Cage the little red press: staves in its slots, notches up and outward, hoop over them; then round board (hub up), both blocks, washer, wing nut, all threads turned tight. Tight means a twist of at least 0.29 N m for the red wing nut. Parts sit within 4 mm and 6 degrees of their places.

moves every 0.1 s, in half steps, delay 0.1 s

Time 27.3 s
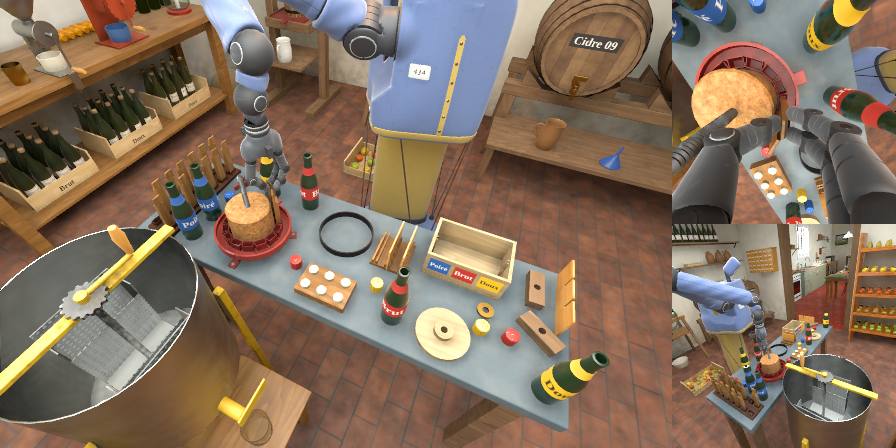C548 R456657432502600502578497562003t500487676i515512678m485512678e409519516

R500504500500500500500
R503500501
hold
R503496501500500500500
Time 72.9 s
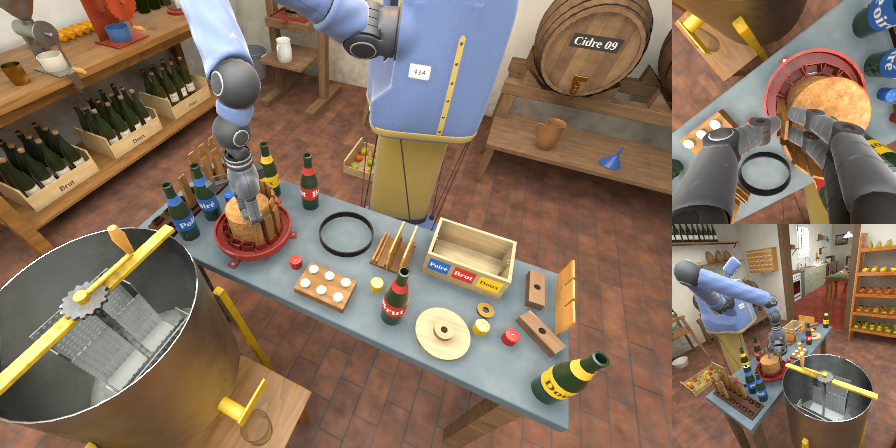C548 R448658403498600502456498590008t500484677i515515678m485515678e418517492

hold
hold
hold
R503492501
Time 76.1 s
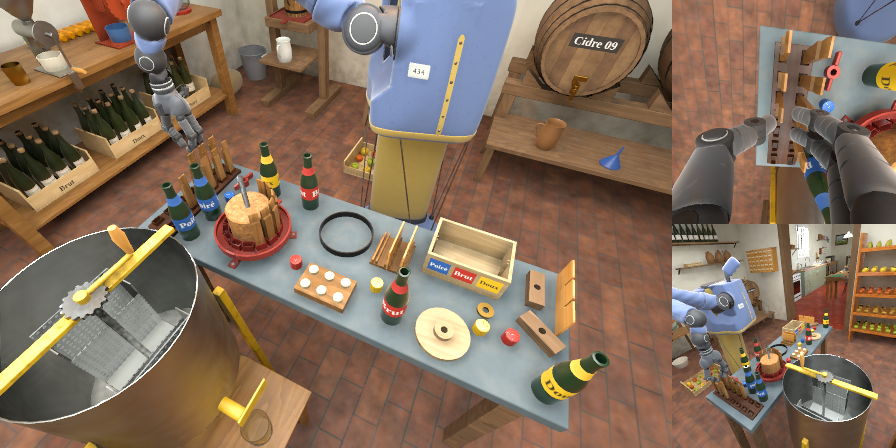C548 R382656480503600499591496458019t500479677i515519678m485520678e409527578

R503498501
R503496501500500500500
R503496501
hold
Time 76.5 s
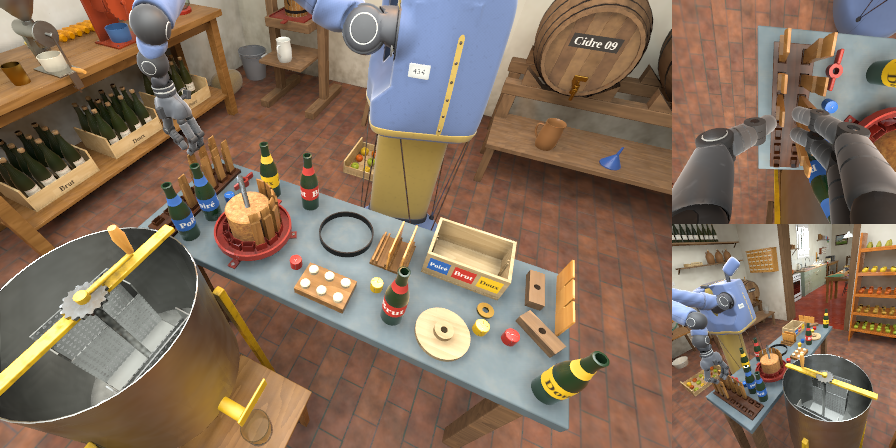C548 R382657480503600499591497458019t500479677i515519678m485520678e409527578

R501508502
R498522501
R498530501
R500530500
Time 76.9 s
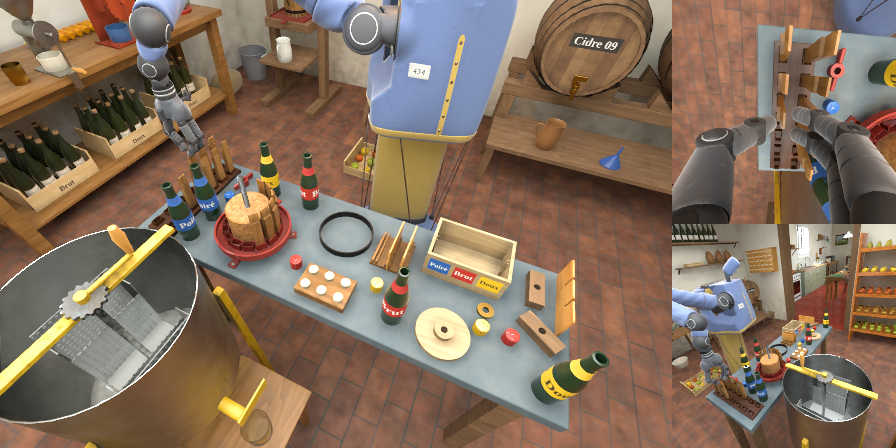C548 R382660480503600499591497458019t500479677i515519678m485520678e408528578

R504524501
R504514501
R503506503
hold
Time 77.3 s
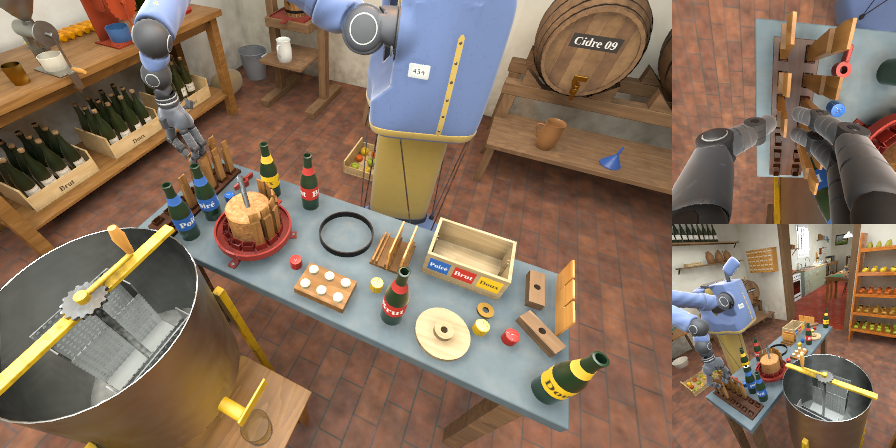C548 R381666480503600499591497458019t500479677i515519678m485520678e406531577

R503498501
hold
Rt500502500i500499500m500499500
Rt500505500i500496500m500495500
Rt500505500
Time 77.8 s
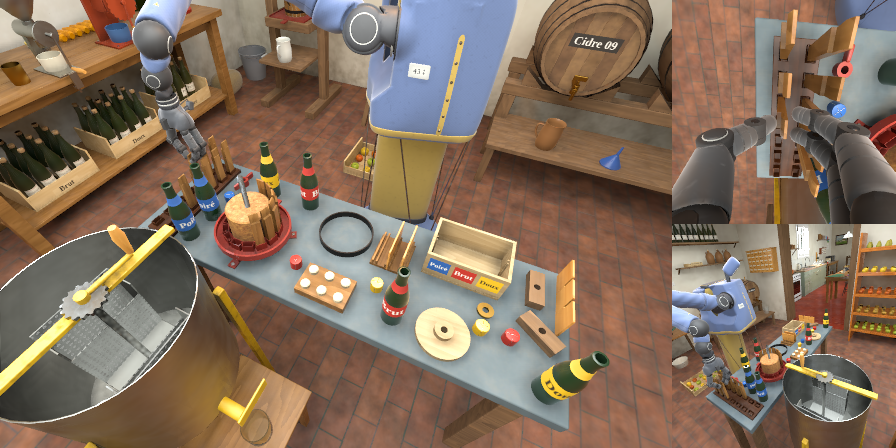C548 R381666480503600499591497458017t500479677i515519678m485519678e406531577

Rt500505500i500496500m500495500
Rt500505500i500496500m500495500
Rt500505500i500496500m500495500
Rt500505500i500496500m500495500
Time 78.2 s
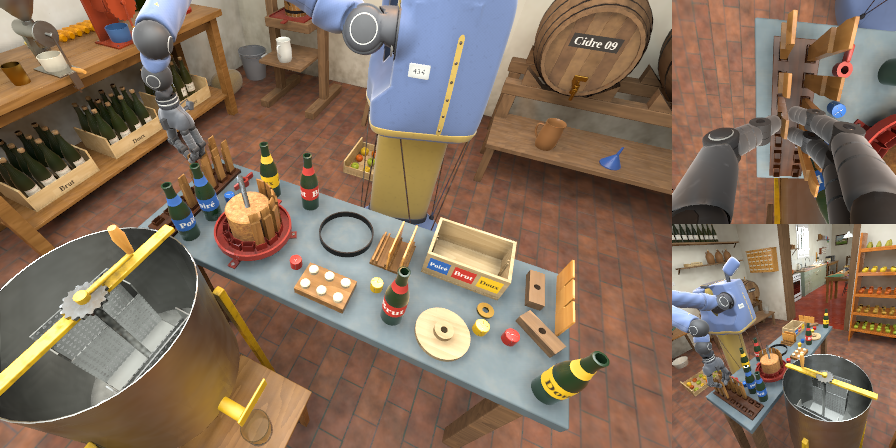C548 R381666480503600499591497458006t500485677i515514678m485514678e406531577

Rt500502499i500499499m500499499
Rt500504498i500498499m500497499
Rt500507496i500495498m500495497
R503496501t500508496i500494498m500494497
R503478501t500508497m500493498
R503452501
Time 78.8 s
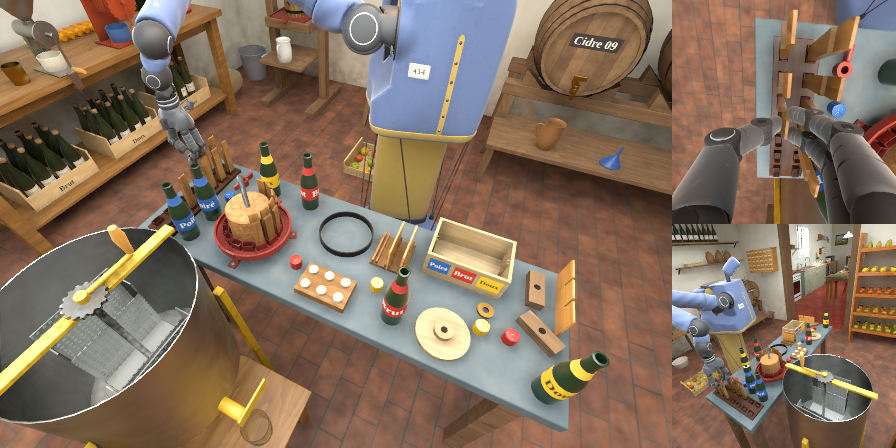C548 R381666480503600499591497458003t500487676i515513678m485513678e406531577

R503424501500494500500
R503404501500484500500m500494497
R506388498500472500500
R510376493500464500500
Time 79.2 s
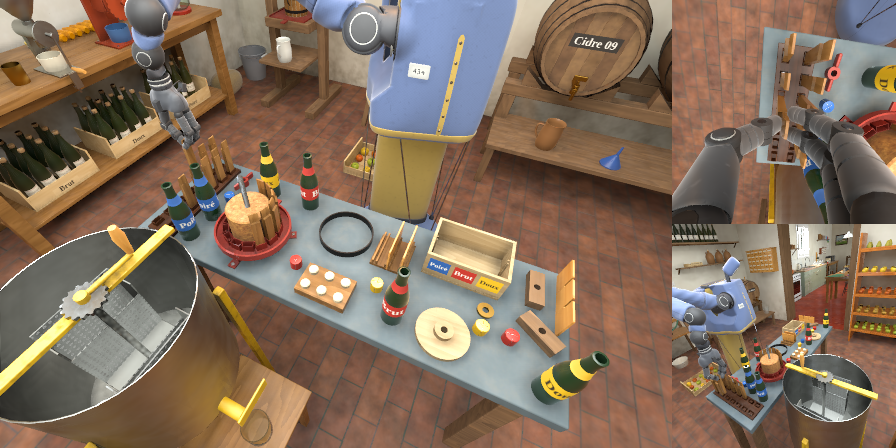C548 R382649480503600499594497465003t500487677i515513678m485512678e411524579

R521376474500456500500
R537390450502452499500
R549406430503448501500e523440436
R561422415500444500500e520444426
